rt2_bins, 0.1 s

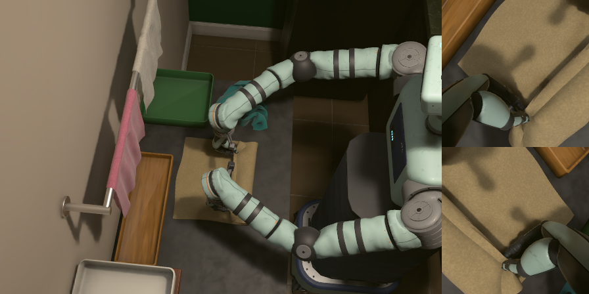R 538 -64 39, -63 0 -77, 77 0 -63, 0, tips 13 31 105, 20 42 105, 3 42 104. L 537 126 38, -63 1 -78, -78 1 63, 0, tips 13 -31 105, 18 -45 105, 3 -43 104. Base. Camera 531 671 1471, 3 -46 -89, -100 -9 2

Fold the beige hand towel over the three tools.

0 129 128 126 128 128 128 255 128 128 128 128 128 128 128 128 128 128 128 126 128 129 128 255 128 128 128 128 128 128 128 128 128 128 128 128
